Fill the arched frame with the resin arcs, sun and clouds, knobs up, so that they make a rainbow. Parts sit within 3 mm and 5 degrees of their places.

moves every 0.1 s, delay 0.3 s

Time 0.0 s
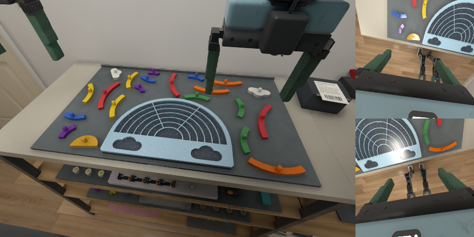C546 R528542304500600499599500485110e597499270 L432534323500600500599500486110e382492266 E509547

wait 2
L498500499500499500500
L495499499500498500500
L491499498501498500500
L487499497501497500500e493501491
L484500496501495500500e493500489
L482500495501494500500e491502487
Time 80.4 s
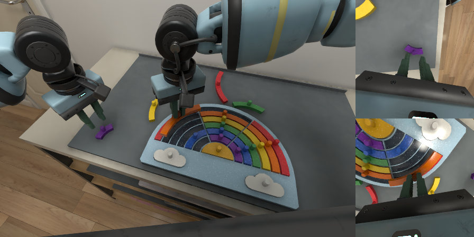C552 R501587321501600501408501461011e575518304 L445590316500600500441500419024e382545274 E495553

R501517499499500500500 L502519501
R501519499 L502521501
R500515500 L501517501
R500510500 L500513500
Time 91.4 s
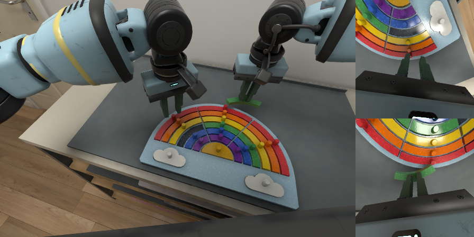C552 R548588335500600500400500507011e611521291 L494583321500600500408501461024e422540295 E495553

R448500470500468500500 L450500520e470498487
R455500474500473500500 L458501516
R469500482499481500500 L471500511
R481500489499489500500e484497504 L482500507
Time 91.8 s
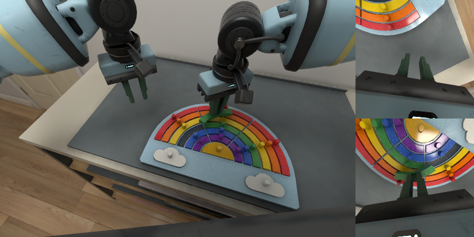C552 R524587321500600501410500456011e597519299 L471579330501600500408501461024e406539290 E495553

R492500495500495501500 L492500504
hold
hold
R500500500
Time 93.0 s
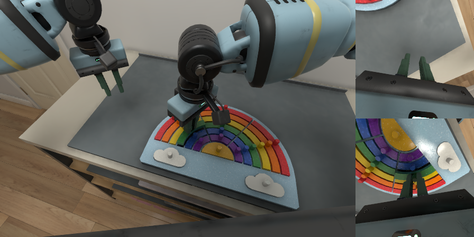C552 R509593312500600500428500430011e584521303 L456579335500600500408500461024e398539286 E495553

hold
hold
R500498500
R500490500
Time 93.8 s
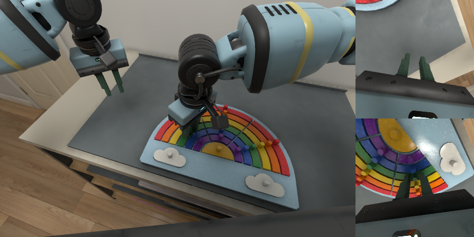C552 R509594312500600500429500430024e584522303 L456579335500600500408500461024e398539286 E495553

R542482491e540488481
R553484488e551492474
R559486486e556499468
R562492485
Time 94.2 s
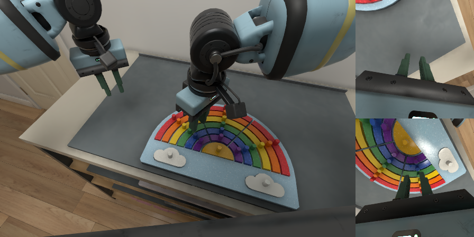C552 R516585311500600500429500430024e592518300 L456579335501600500408501461024e398539286 E495553

R562498485
R563501485499501499500
R563501485
R562501486e543520444
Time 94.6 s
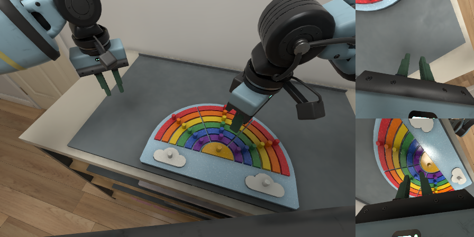C552 R540579305499600501429500430024e615517287 L456579335501600500408501461024e398539286 E495553

R562500486
R563500486
R562500486500500499500
R557501487
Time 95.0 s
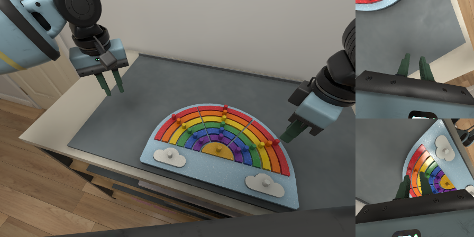C552 R567579299499600500428500431024e636526265 L456579335501600500408501461024e398539286 E495553

R549501489
R535500493
R522500496
R510500498
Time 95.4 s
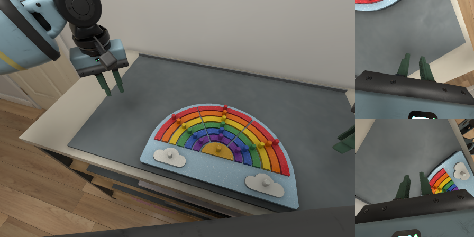C552 R592579293499600500428500431024e647538239 L456580335500600500408501461024e398539286 E495553

hold
hold
hold
hold
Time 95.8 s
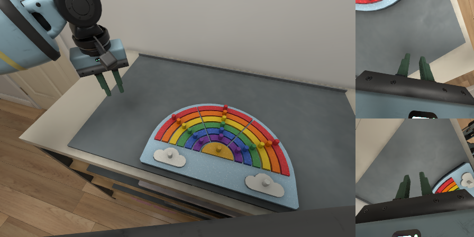C552 R603579290500600500428500431024e648542230 L456580335500600500408501461024e398539286 E495553

hold
hold
hold
hold
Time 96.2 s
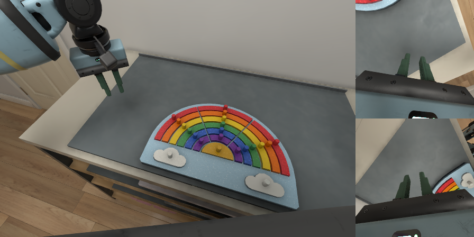C552 R603579290500600500428500431024e648542230 L456580335500600500408500461024e398539286 E495553

hold
hold
hold
hold
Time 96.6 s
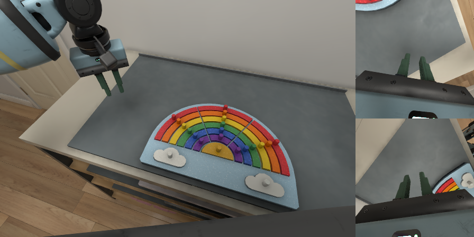C552 R603579290500600500428500431024e648542230 L456580335500600500408500461024e398539286 E495553

done
